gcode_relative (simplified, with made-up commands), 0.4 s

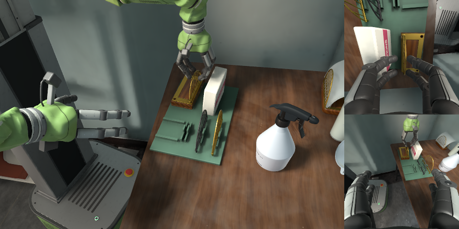R 378 -147 222, 8 82 -56, 99 -2 10, 126, tips 18 -74 147, 18 74 147, -18 74 147, -18 -74 147. L 454 214 102, 5 3 -100, -99 -10 -5, 19, tips 18 18 147, 18 -17 147, -18 -17 146, -18 18 147. Camera 755 -465 674, -36 60 -71, 89 46 -6

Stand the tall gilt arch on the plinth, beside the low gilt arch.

T1 G91 G1 X-0.3 Y-0.1 Z0.1
T2 G91 G1 X37.4 Y-44.0 Z51.3 A-1.8 B-11.0 C1.5 S18.7
